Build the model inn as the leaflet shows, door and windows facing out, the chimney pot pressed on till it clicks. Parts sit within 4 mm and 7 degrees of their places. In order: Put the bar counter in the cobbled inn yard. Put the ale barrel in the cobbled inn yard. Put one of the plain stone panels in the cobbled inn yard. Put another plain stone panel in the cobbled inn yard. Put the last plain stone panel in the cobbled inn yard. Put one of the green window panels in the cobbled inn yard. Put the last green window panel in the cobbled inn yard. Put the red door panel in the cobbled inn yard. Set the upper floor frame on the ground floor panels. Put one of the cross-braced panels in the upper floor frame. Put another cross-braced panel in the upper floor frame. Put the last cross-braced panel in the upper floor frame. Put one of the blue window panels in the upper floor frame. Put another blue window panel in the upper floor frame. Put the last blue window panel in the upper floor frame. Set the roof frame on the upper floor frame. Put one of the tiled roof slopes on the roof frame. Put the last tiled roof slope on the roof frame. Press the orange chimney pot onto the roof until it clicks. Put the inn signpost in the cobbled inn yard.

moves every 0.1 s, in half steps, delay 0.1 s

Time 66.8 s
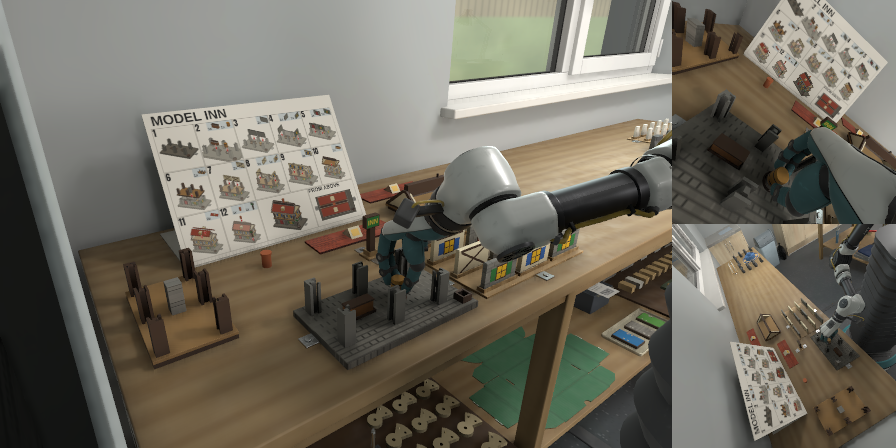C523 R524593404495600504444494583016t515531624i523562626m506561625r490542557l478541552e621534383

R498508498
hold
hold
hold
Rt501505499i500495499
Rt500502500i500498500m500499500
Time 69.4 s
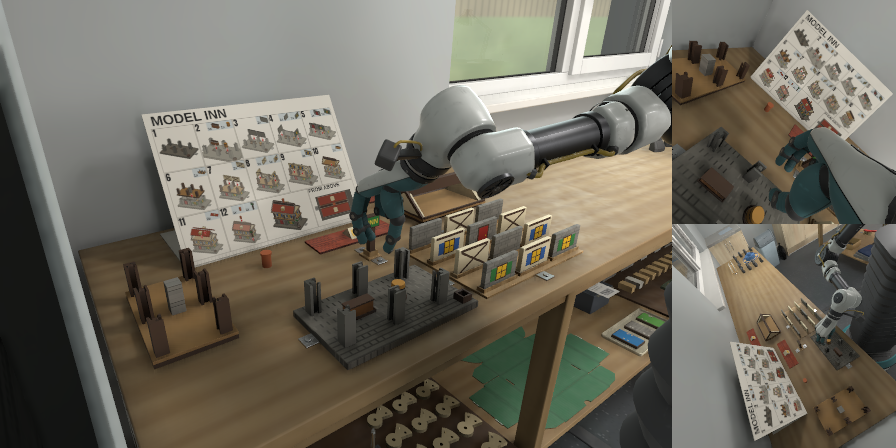C523 R514574409497600502432497573029t514525625i524569626m506569625r490540566l479539560e612521404

hold
R498496498500500500500
hold
hold
B497500496
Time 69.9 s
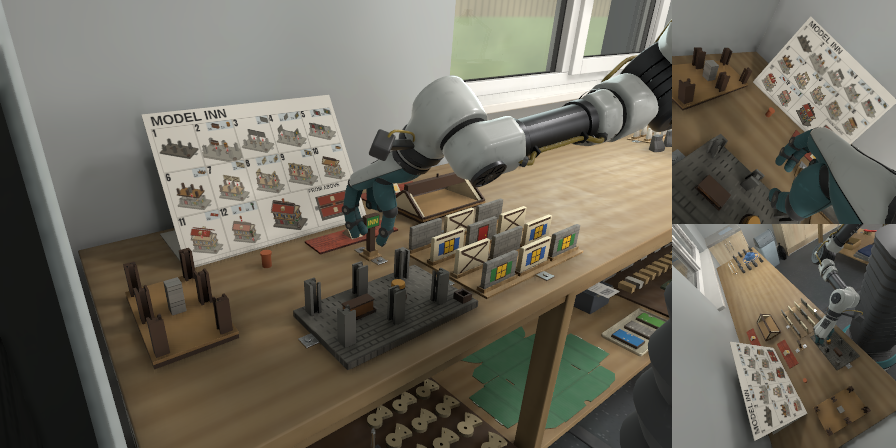C523 R513573409497600502431497572029t514525625i524569626m506569625r490540566l479539560e611519406

B490500484
B479499467
B469499451
B462500439
B458500434
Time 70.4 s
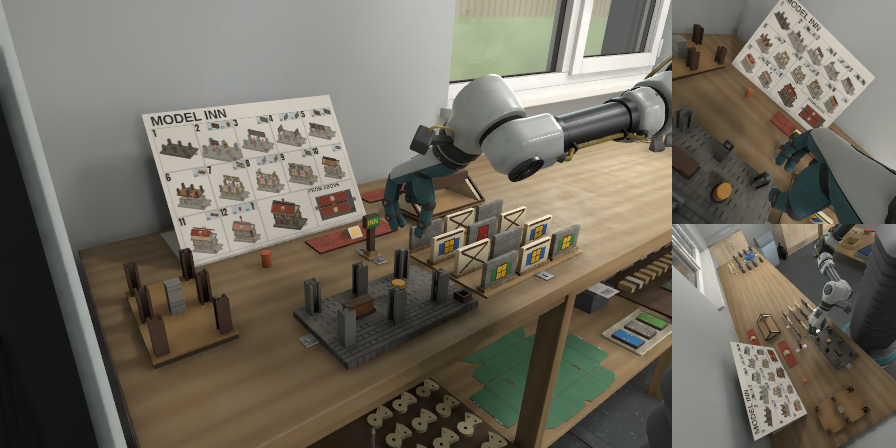C523 R546574423498600502443497582029t514525625i524569626m506569625r490540566l479539560e638518405

B458500433
B461500437
B467500445
B475499460
B486500477
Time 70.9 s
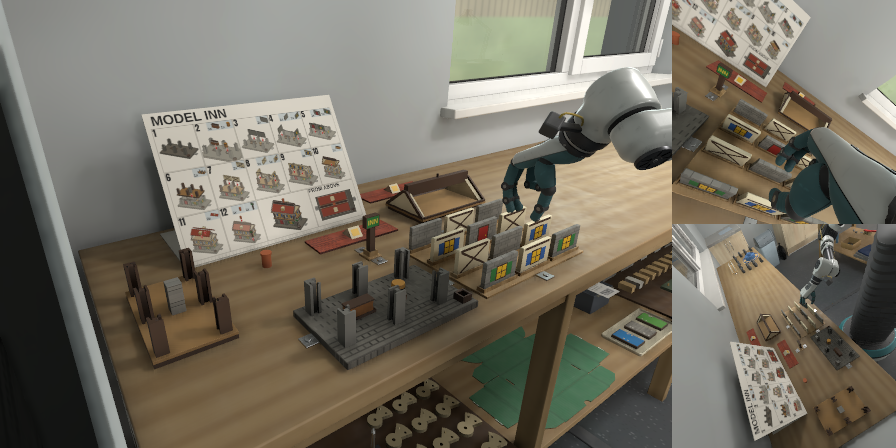C523 R587573432497600503459497591029t514525625i524569626m506569625r490540566l479539560e677520395

hold
hold
hold
hold
hold
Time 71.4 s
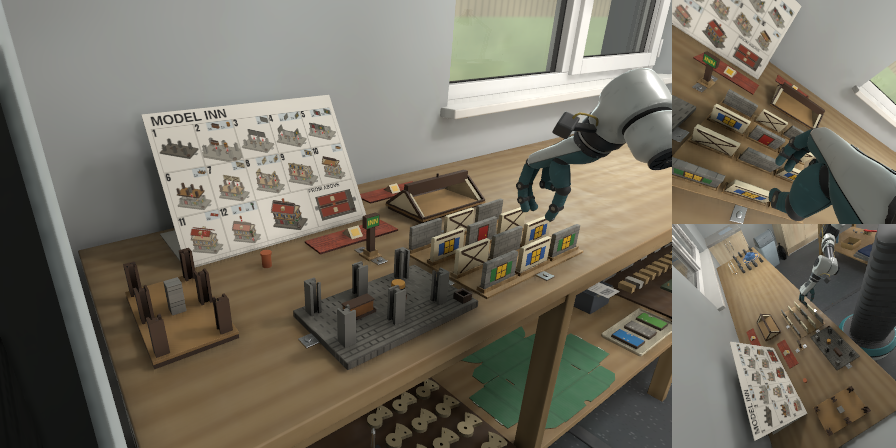C523 R588574433498600502460497592029t514525625i524569626m506569625r490540566l479539560e679519394

hold
hold
hold
hold
R485508509500494498500
